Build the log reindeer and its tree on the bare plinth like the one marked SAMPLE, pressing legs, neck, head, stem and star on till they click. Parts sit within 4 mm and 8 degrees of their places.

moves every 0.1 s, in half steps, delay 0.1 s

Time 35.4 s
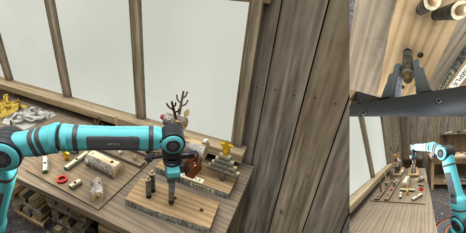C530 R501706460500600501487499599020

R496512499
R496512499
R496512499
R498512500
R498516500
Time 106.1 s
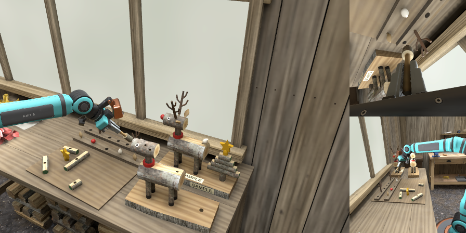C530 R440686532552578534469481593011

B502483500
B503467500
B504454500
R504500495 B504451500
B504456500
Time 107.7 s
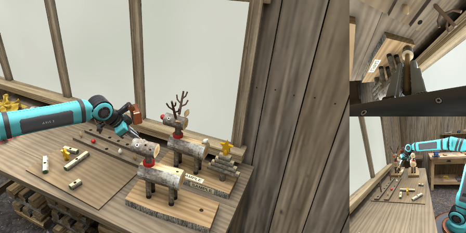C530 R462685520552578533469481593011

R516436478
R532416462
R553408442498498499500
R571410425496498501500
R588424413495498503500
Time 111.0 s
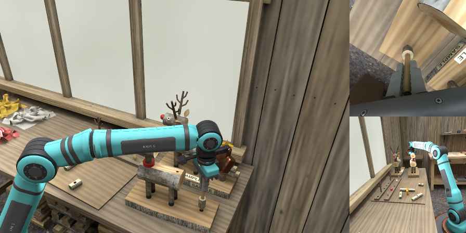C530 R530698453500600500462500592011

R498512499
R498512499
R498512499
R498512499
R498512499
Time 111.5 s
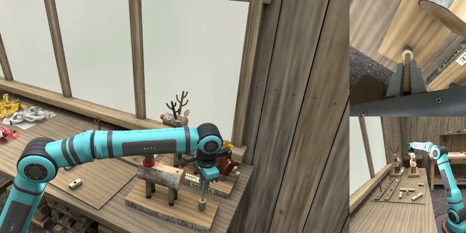C530 R530700453499600500462500592011

R498512499
R496512498
R496512498
R496512498
R498514499
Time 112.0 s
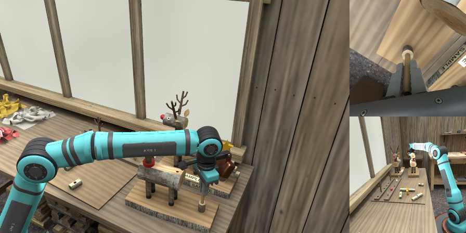C530 R530703453499600500462500592011

R498520499
R498522499
hold
R498496499500500500500
hold
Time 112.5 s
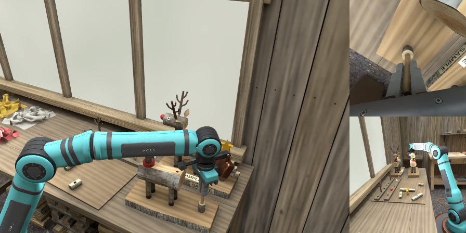C530 R530703453500600500462500592011

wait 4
R496496498
hold
hold
hold
R496496498500500500517
hold
hold
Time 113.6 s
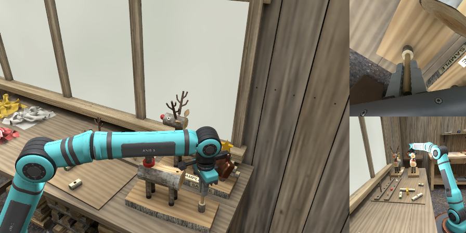C530 R530703453500600500462500592021

R497496501
hold
hold
hold
R498484499
R498468499
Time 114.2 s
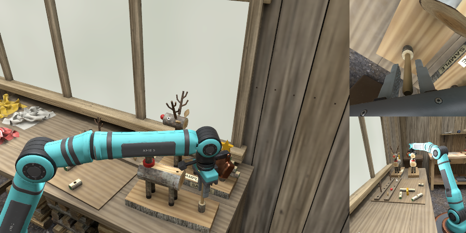C530 R530703453500600500462500592028

R499442497
R496418498
R489400506
R476390516500498500500
R454388533500494500500
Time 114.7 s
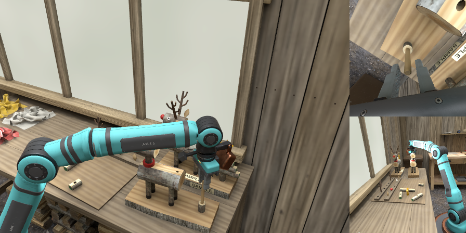C530 R530691453500600500462500592028

R433388548500492500522
R414392559500488500500
R404394565500486500500
R397404567500486500500
R392410568500484500500
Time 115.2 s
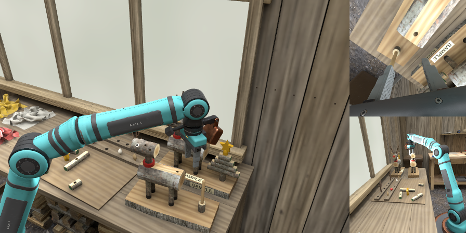C530 R517671463500600500456500590050

R386418570500484500500
R381426571500482500500
R375440572501482498500
R371452573501480498500
R367468573501480498500
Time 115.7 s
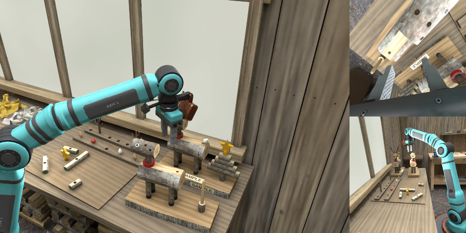C530 R495657477501600500446501584050

R365482574500480500500
R365498574500480500500
R364512573500480500500
R365526572500480500500
R369538571502482501500
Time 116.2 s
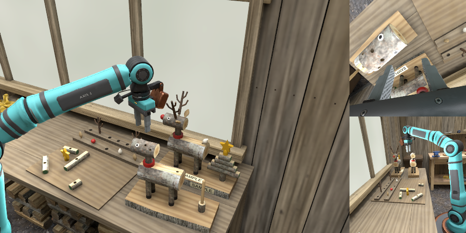C530 R470655491502600499435501576050

R373550570502482501500
R377560569501482501500
R377568568501484501500
R381574567501484501500
R384578566501486501500
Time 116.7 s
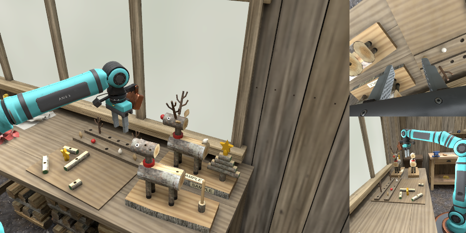C530 R447666504501600500427501568050

R387584566501486501500
R391586564501486502500
R391590563501488502500
R396592562501488502500
R397596563501488502500
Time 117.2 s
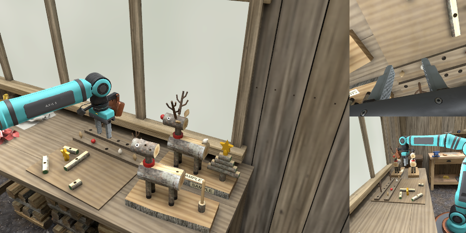C530 R426683517501600500421501561050

R399596562501490502500
R400598564501490502500
R402600562501490502500
R404600562501490502500
R408598560501492502500
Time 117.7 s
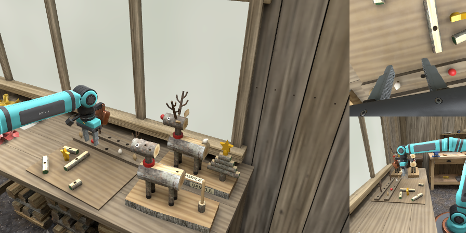C530 R407702529500600499417500555050

R415592556501492502500
R429578548
R445560537
R467536523
hold
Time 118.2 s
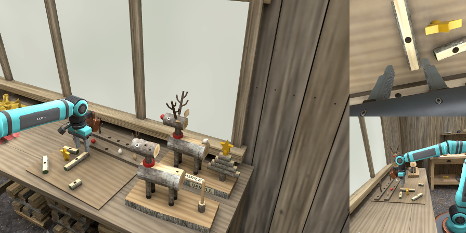C530 R393718539500600499414500552050

R493504504
hold
R497498499500498500500
R499498498
hold
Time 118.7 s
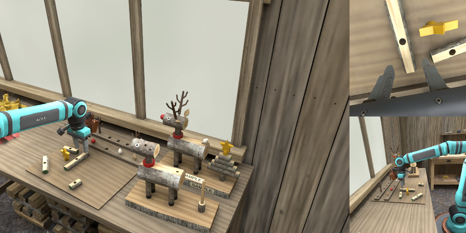C530 R392719540499600500414500551050

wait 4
R501498497
hold
hold
R501512497
R499528498
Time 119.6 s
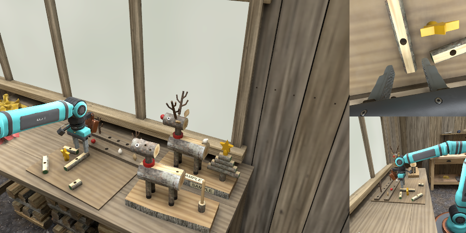C530 R392720540499600499414500551050

R499546498
R499556498502500499500
R498554497
R498544497
R498528497
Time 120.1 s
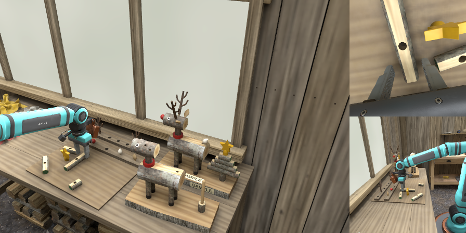C530 R392729539500600500414500551050

R499514498
hold
hold
R499500498500500500476
hold
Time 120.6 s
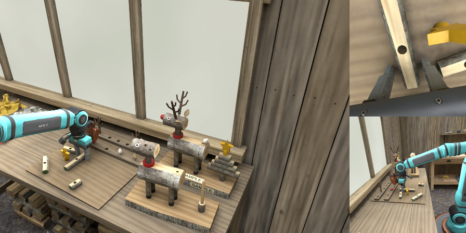C530 R392731539500600500414500551050

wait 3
R499498498500500500496
hold
hold
R506482490499502498500
R514462480501504497500
R528436458502508496500
R540416439503514493500
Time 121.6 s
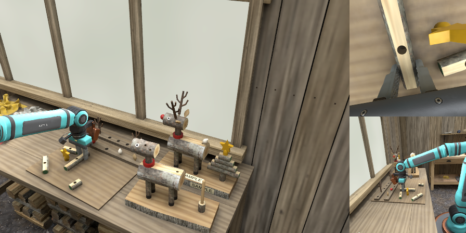C530 R393729538500600500415500552029

R551402419505518492500
R557396407504522491500
R560396399505524489500
R562396394505526489500
R563400391505528491500
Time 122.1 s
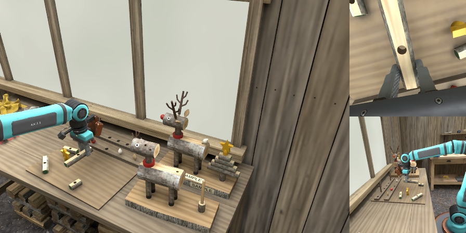C530 R402713525505600503421502561029

R564402390506528492500
R567406389506530492500
R569410387504530493500
R573412387506532494500
R577418386505534494500
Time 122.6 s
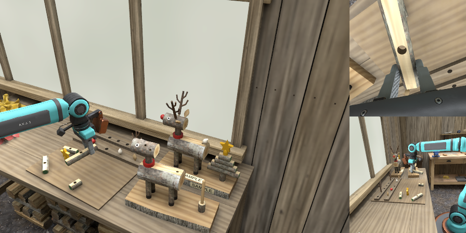C530 R414695504510599506434502575029

R582422386507536495500
R588428386505536496500
R593434387506538499500
R600440390504540500500
R607448394504540500500
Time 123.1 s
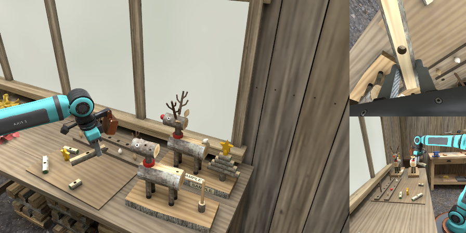C530 R430680483514599508452500588029

R615454397504540502500
R621462405503540503500
R627470409502542505500
R634478418503540505500
R641486426503540507500
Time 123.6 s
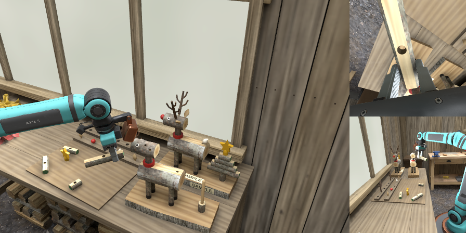C530 R451672464514599507477496597029

R645492436501538508500
R648498444501538508500
R650504453499536508500
R649508461500534508500
R649512470498532508500
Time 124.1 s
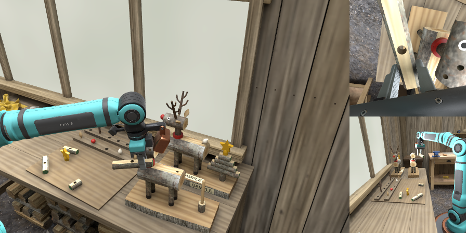C530 R479670452510599506503494600029

R649516477499530508500
R649520484497528508500
R650524490497528509500
R650528497496526509500
R648532500496524509500
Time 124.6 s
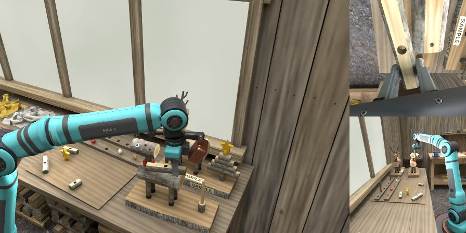C530 R511674448505600502525496597029

R640536505496522507500
R628540506497518505500
R597540507498514505500
R564538506
R534528504
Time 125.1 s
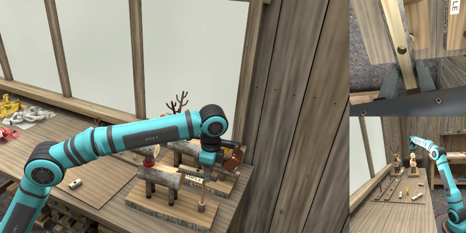C530 R535681448500600500537500593029

R512514502500502500500
hold
hold
hold
hold
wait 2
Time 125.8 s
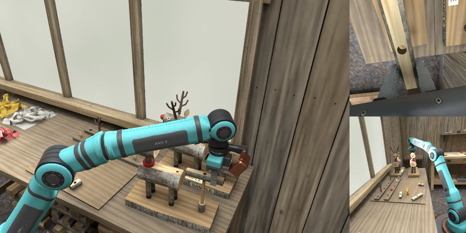C530 R539685449500600500539501592029

R496496500
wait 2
R496498502502500499500
R496502502504500498500
R496506502504498498500
R496508500504498498500
R497510499
R497510499502500499500
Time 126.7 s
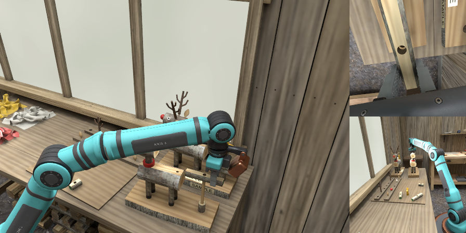C530 R539686449500600501538499593029

R497510499
R496510500
R496508500
hold
hold
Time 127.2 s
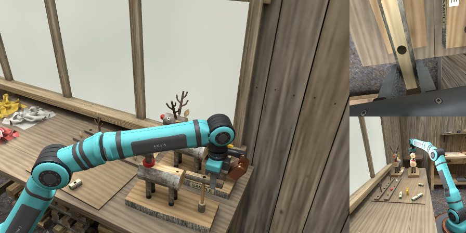C530 R539689449500600502538498593029

hold
hold
R497512499
R497532499
R497556499
R497574499
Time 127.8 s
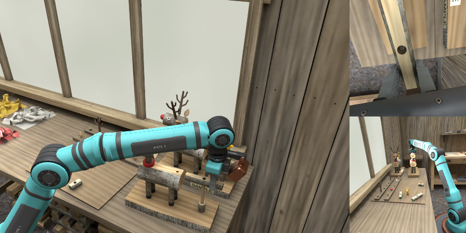C530 R539691449500600502538498593029

R497584499
R497586499
R497582499
R497572499
R497558499
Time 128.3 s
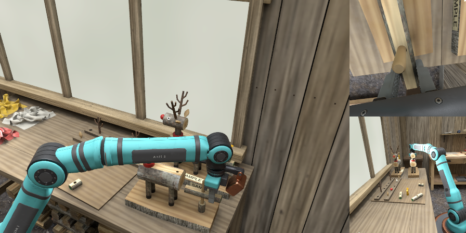C530 R539708449500600502538498593029

R497542499
R497524499
hold
hold
hold
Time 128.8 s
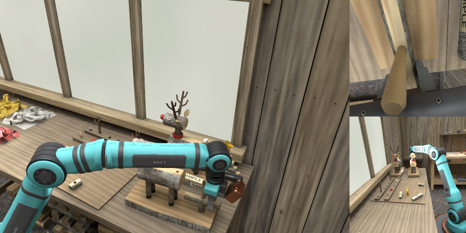C530 R539715449500600502538498593029

hold
R497496499500500500517
hold
hold
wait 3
R497480499
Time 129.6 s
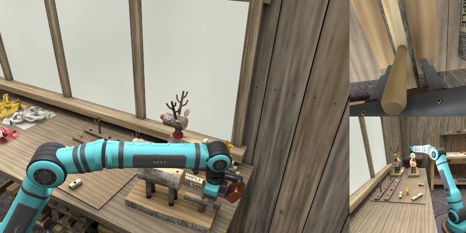C530 R539715449500600502538498593046

R497462499
R497430499
R495402498
R488378496
R479362496502500499504
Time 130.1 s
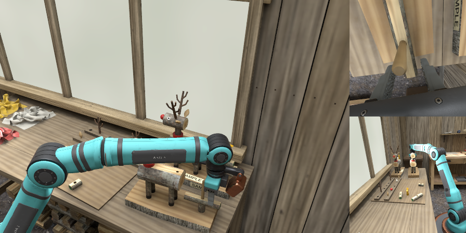C530 R539705449500600502538498593046

R461356494502502499500
R443358493
R419370492501504497500
R397388493501506497500
R378412495501508497500
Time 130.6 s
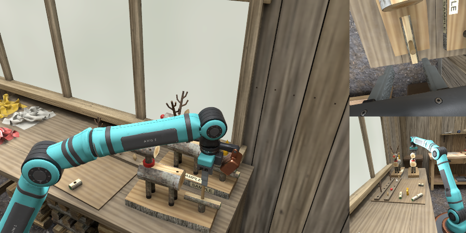C530 R530679448501600503539497592050

R364432498501510497500
R354456501503510497500
R348476504503510497500
R346492507504510498500
R345504512504512498500
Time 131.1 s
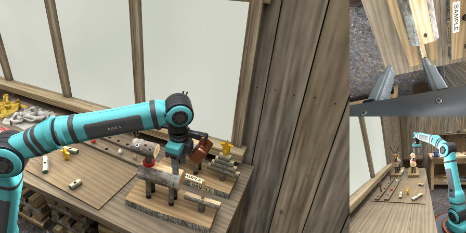C530 R504669448503600504545495589050

R348514515502514499500
R347520518501514497500
R347526521502514499500
R350532524502514499500
R352536529502514499500
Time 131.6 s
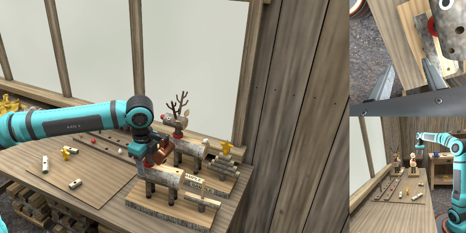C530 R473673452505600505553493584050

R355538532502516499500
R354540536502516499500
R356542538502516499500
R358544543503516500500
R359544546503518500500
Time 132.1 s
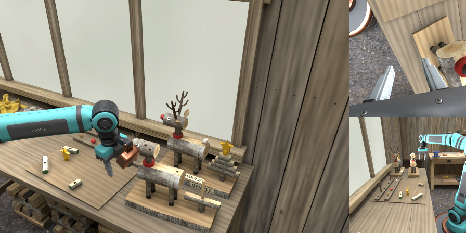C530 R449680458507600505561492579050

R362546550501518502500
R361546555501518502500
R366546559501518502500
R367546562501520501500
R370546567500520503500
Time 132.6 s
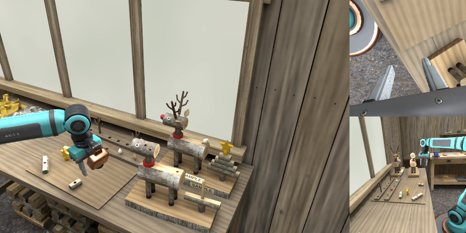C530 R423690468507600505570491571050

R372548570501520504500
R374546574502520504500
R376546577502520504500
R378544580500520503500
R379544585499520504500
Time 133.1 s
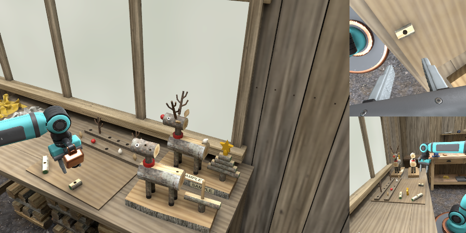C530 R399699482506600504579493561050

R381546589501520506500
R384544592500520507500
R386544595500520507500
R389544598499520506500
R390544600499520506500
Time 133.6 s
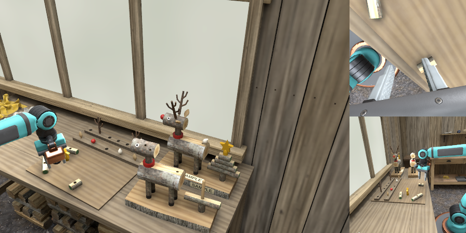C530 R376708499504600502587495550050

R394542601499520506500
R398542600499520506500
R404540596499518506500
R422534581499514506500
R439526561498510504500
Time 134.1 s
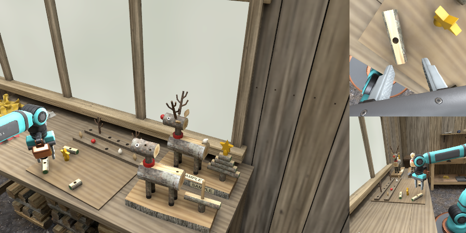C530 R357716517502600500592498538050

R463516539
hold
hold
hold
hold
